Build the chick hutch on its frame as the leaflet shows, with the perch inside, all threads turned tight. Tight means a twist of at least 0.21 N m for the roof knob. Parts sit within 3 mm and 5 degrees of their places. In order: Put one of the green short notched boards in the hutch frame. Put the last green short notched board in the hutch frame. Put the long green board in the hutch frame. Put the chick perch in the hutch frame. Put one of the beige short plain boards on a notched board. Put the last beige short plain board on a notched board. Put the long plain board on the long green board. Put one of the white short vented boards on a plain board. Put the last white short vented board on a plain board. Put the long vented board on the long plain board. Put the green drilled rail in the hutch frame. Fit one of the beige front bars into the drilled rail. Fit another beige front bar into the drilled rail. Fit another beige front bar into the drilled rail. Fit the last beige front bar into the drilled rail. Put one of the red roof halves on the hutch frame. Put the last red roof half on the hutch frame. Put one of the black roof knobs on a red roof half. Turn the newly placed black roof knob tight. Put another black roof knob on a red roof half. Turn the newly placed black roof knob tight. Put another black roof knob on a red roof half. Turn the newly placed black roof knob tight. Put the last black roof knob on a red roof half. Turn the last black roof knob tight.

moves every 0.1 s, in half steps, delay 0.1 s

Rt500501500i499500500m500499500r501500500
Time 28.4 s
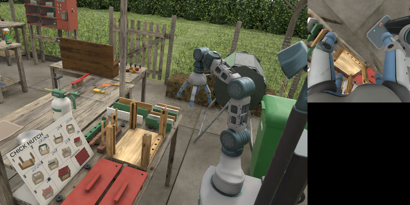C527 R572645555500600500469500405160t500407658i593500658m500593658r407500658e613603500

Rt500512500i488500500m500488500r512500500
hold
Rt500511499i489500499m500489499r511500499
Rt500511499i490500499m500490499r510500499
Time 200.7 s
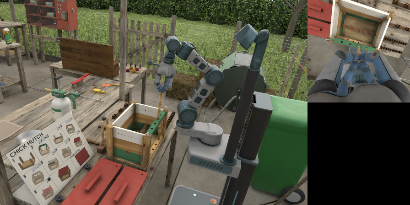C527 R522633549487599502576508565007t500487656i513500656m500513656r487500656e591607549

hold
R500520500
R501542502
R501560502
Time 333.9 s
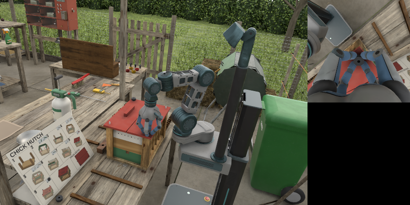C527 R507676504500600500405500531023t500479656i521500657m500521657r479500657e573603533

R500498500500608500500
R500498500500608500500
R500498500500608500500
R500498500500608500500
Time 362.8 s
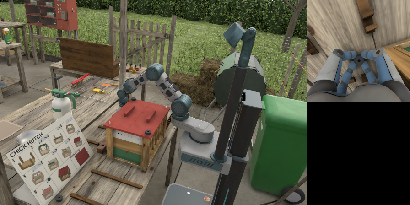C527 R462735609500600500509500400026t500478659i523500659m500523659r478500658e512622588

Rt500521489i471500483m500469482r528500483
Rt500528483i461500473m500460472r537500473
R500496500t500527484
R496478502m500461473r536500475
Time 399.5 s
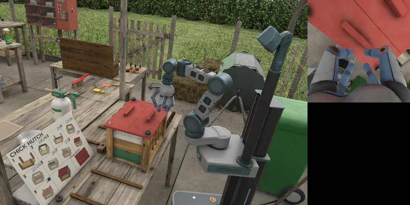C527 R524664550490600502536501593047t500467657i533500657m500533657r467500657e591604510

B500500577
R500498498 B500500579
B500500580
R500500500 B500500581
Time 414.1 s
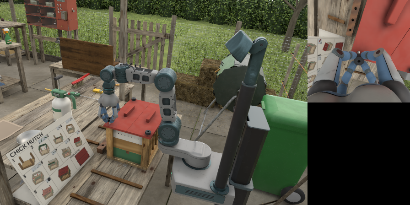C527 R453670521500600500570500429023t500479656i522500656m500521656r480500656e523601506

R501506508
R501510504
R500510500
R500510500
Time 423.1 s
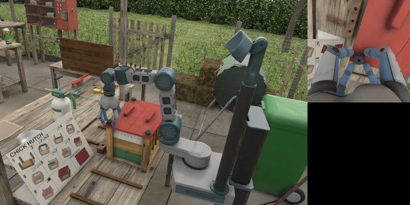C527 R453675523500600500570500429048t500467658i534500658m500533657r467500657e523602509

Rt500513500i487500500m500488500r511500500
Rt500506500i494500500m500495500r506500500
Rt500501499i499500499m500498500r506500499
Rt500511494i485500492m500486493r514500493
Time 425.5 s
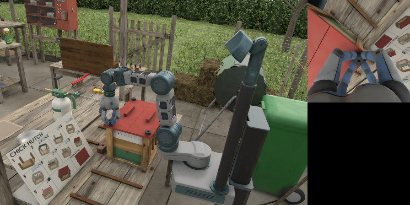C527 R453675523500600500414500551023t500480657i521500657m500521657r479500657e520602497

R497498499500608500500
R497498499500608500500
R497498499500608500500
R500498500500608500500
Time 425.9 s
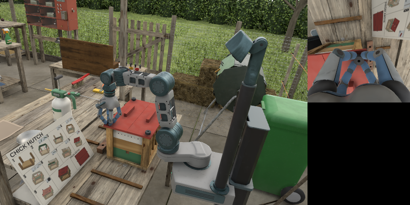C527 R453675523500600500477500597023t500480657i521500657m500521657r479500657e518602494

R500498500500608500500
R500498500500608500500
R500498500500608500500
R500498500500608500500
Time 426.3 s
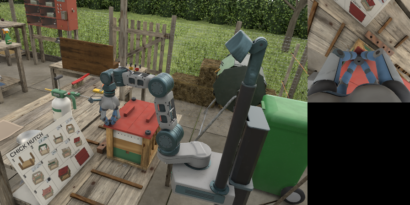C527 R453675523500600500555500583023t500480657i521500657m500521657r479500657e517603492

R500498500500608500500m501464475
R500498500502610499500
R500498500502602499500m501464475
R500498500500564500500m501464475
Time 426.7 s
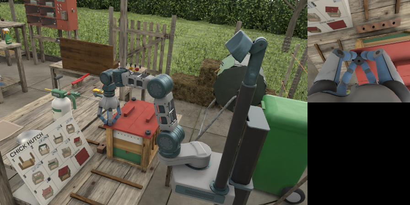C527 R453675523500600500598500517023t500480657i521500657m500521657r480500657e516604490

Rm501464475
Rt500523487i465499477m501466478r532499479
Rt500518491i472499484m502473484r525499485
Ri472499484m502473484r525499485
Ri472499484m502473484r525499485
Ri472499484m502473484r525499485
Ri472499484m502473484r525499485
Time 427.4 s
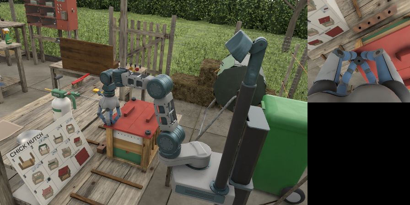C527 R453675523500600500600500499024t500479657i522500657m500522657r479500657e516604489

Ri472499484m502473484r525499485
Ri472499484m502473484r525499485
Ri472499484m502473484r525499485
Ri472499484m502473484r525499485
Rt500510496i485500493m501486493r513500493
Rt500499500i499500500m500499500r500500501
R502498499500498500500t500498500i502500500m500502500r498500500
R502498499500496500500t500496500i504500500m500504500r496500500
R500498500500484500500t500490499i510500499m500510499r490500499
R500498500500466500500t500489500i510500500m500510500r490500500e499502496
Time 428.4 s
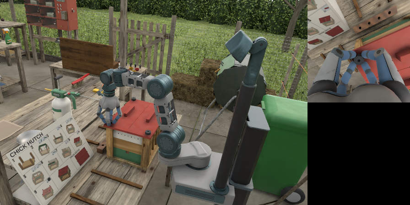C527 R453675523500600500600500502031t500475657i525500658m500525657r476500657e516604489

R500500500500440500500t500493500i506500500m500506500r493500500
R500502500500414500500t500498500
R501500502500398500500t500501500
R501500502500392500500
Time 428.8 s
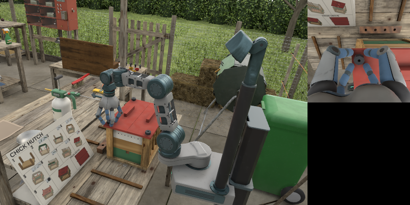C527 R453675523500600500586500551047t500466657i533500658m500533657r467500657e516604489

R499500498500392500500
R500500500500392500500
R501500502500392500500
R500500500499392498500
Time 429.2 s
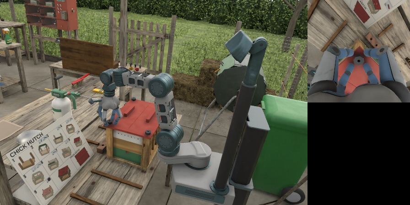C527 R453675523500600501521499598047t500467657i533500658m500533657r467500657e518603491

R500500500499392498500
R500500500498394501500
R502500499498394501500
R500498500500392500500
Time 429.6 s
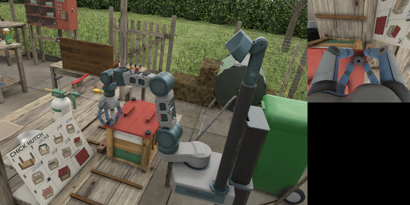C527 R453675523500600500444500583047t500467657i533500658m500533657r467500657e519602494

R500500500500392500500
R500500500500392500500e502498508
R501500502500394500500
R500500500500394500500
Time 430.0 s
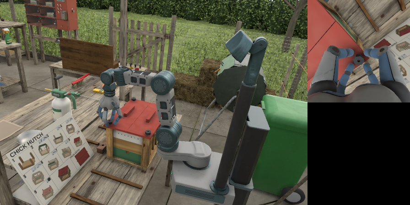C527 R453675523500600500401500516047t500467657i533500658m500533657r467500657e520602497

R501500502500392500500
R500500500500392500500
R499500498500392500500
R500500500500392500500
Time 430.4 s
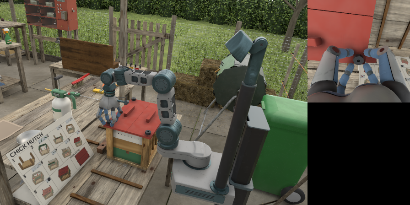C527 R453675523500600500420500440047t500467657i533500658m500533657r467500657e521602500

R501500502500394500500
R500498500500394500500
R500498500500392500500
R500500500500392500500
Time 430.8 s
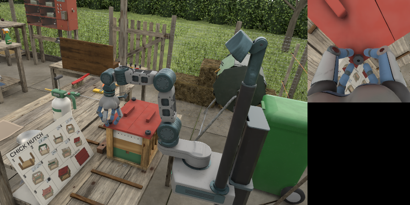C527 R453675523500600500488500401047t500467657i533500658m500533657r467500657e522602504

R500500500500392500500
R500500500500392500500
R500500500500418500500
R500500500500460500500
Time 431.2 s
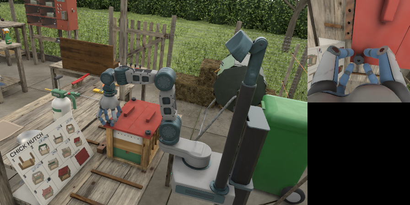C527 R453675523500600500563500422047t500467657i533500658m500533657r467500657e523602508

R500500500
hold
hold
hold
hold
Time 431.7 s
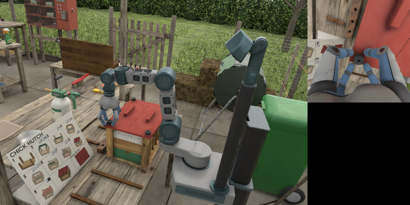C527 R453675523500600500570500429047t500467657i533500658m500533657r467500657e523602509

R500502500
hold
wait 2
Rt500512500i488500500m500489500r511500500
hold
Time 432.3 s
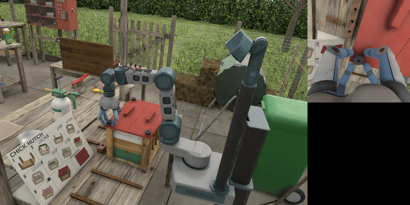C527 R453675523500600500570500428047t500467657i533500658m500533657r467500657e523602509

Rt500511500i488500500m500489500r511500500
Rt500503498i494500497m500495498r505500498
Rt500512493i482500490m500483491r517500491
Rt500520488i470500481m500471482r529500482
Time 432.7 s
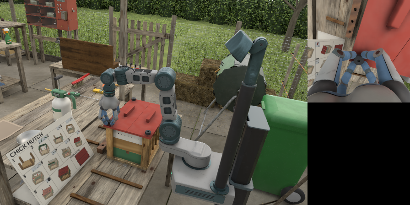C527 R453675523500600500570500428027t500477658i523500658m500523658r477500657e523602509

R500498500500512500500t500517491i475500485m500476486r524500486
R499498498500532500500t500516492e498500488
R499496498500560500500r523500487
R499496498500588500500
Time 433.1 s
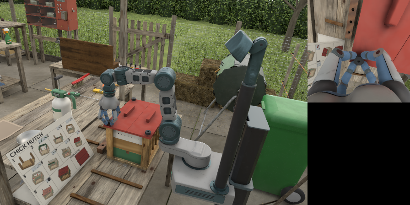C527 R453675523500600500561500421024t500479656i521500656m500521656r479500656e522602508

R500496500501604502500t500518490i472500483m500473484r526500484
R500496500501608502500t500521489i468500480m500470481r530500482
R499496498500608500500t500523487i465500477m500467478r533500478
R499496498500608500500
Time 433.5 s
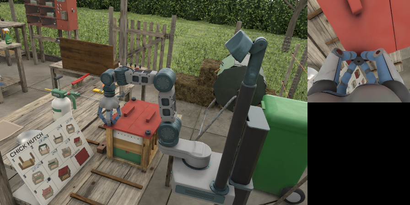C527 R453675523500600500494500400023t500479656i521500656m500521656r479500656e522602505

R499496498500608500500
R499496498500608500500
R499496498500608500500
R499496498500608500500
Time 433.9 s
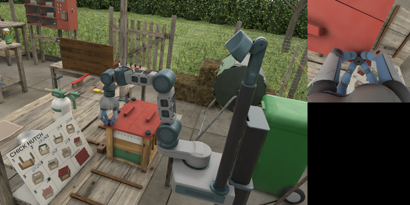C527 R453675523500600500423500436023t500479656i521500656m500521656r479500656e521602501

R499496498500608500500
R499496498500608500500
R499496498500608500500
R500496500500608500500
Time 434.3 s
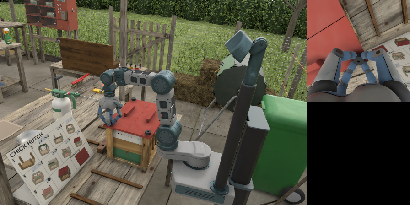C527 R453675523500600500401500512023t500479656i521500656m500521656r479500656e520602498

R500496500500608500500
R499496498500608500500
R499496498500608500500
R499496498500608500500
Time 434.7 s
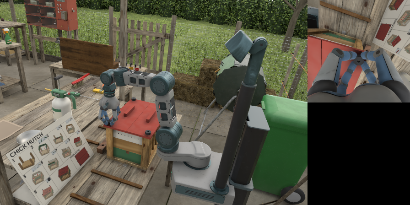C527 R453676523500600500440500580023t500479656i521500656m500521656r479500656e519602495

R499496498500608500500
R499496498500608500500
R499496498500610500500
R500496500500610500500
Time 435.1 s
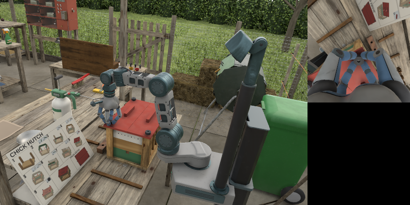C527 R453676523500600500528500596023t500479656i521500656m500521656r479500656e517603492

R500496500500608500500
R499496498500608500500
R499496498500608500500
R499496498500608500500
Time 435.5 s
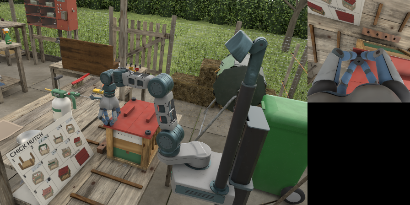C527 R453676523500600500584500554023t500479656i521500656m500521656r479500656e517603491

R499494498500584500500
R499494498500540500500
hold
hold
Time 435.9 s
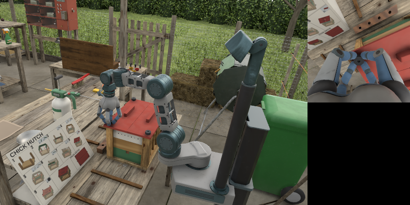C527 R453676523500600500600500499023t500479656i521500656m500521656r479500656e516604489

Rt500517491i473499484m500474484r526499485
Rt500506498i490500496m500491496r509500496
R499496498500496500500t500499500i501500500m500501500r499500500
R499496498500490500500t500497500i503500500m500503500r497500500
R500496500500474500500t500495500i504500500m500504500r495500500e498502494
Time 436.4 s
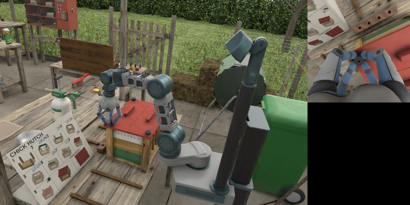C527 R453675523500600500600500500027t500477657i523500657m500523657r477500656e516604489

R500498500500452500500t500490500i510500499m500510500r490500500
R502500499500424500500i509500500r492500501
R501502502500402500500t500495501m500506501r494500501
R501500502500394500500t500498501
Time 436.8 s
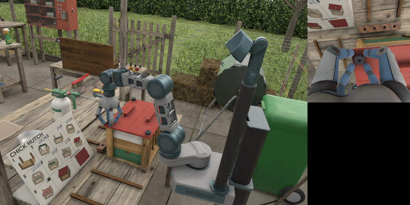C527 R453675523500600500590500543045t500468657i532500657m500532657r469500657e516604489

R500500500500392500500
R502500499500392500500
R500500500500392500500
R500500500500392500500
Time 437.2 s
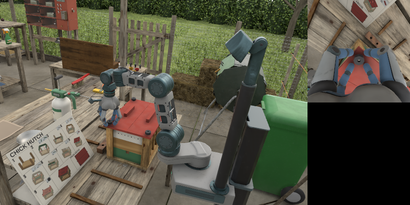C527 R453675523500600500531500595048t500467658i534500657m500534657r467500657e517603491

R500500500499392498500
R501500502499392498500
R500500500500392500500
R500500500498392501500
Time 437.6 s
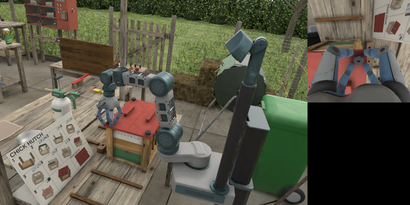C527 R453675523500600500452500588048t500467658i534500657m500534657r467500657e518602493

R500498500500392500500
R501500502500392500500
R500500500500392500500
R500500500500392500500
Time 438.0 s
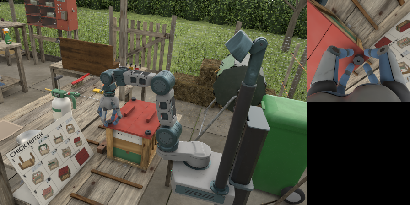C527 R453675523500600500403500525048t500467658i534500657m500533657r467500657e520602496

R500500500500392500500
R500500500500392500500
R500500500500392500500e501500510
R500500500500392500500
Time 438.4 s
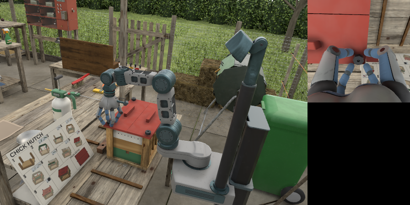C527 R453675523500600500416500446048t500467658i534500657m500533657r467500657e521602500

R500498500500392500500
R501498502500392500500
R501500502500400500500
R499500498500438500500
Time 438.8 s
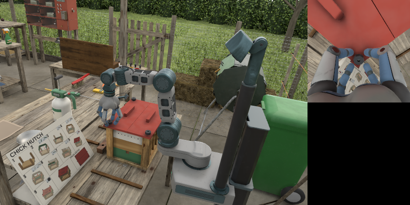C527 R453675523500600500480500402048t500467658i534500657m500533657r467500657e522602503

R499500498500478500500
R500500500
hold
Rt500506500i495500500m500494500r505500500
Rt500512500i489500500m500488500r511500500
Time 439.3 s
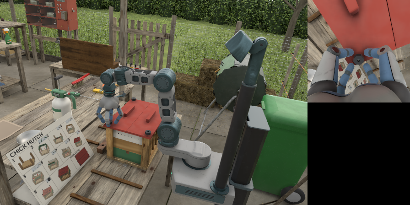C527 R453675523500600500499500400048t500467658i534500657m500533657r467500657e522602505

Rt500512500i489500500m500488500r512500500
Rt500506500i490500500m500495500r507500500
Rt500500499i495500500m500495500r505500500
Rt500506497i494500497m500492497r507500497
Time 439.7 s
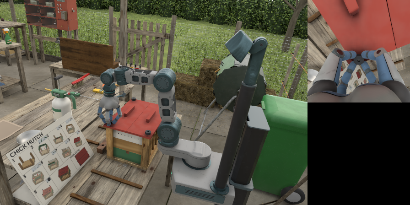C527 R453675523500600500499500400027t500477658i523500658m500523658r477500658e522602505

Rt500516492i480500489m500478488r522500488
Rt500525487i468500479m500466478r534500478
R500498500500504500500t500527484i464500475m500463474r537500474
R500498500500522500500t500526485
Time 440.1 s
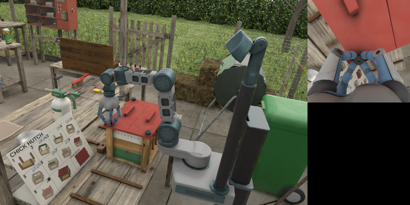C527 R453675523500600500498500400023t500479657i521500657m500521657r479500657e522602505

R500498500500544500500i465500476r536500475
R500498500500570500500
R500498500500592500500
R500498500500600500500
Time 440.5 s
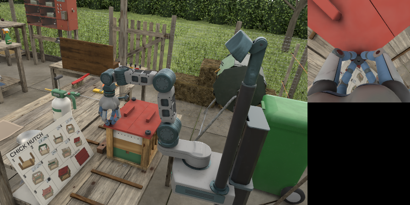C527 R453675523500600500459500409023t500479657i521500657m500521657r479500657e521602503

R499498498500600500500
R499498498500600500500
R499498498500600500500
R499498498500600500500
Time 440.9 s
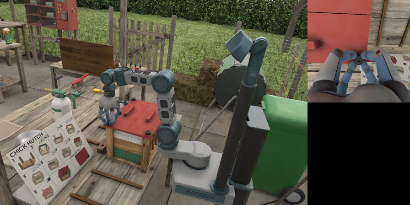C527 R453675523500600500407500462023t500479657i521500657m500521657r479500657e521602500

R499498498500600500500
R499498498500602500500
R499498498500602500500
R499498498500600500500
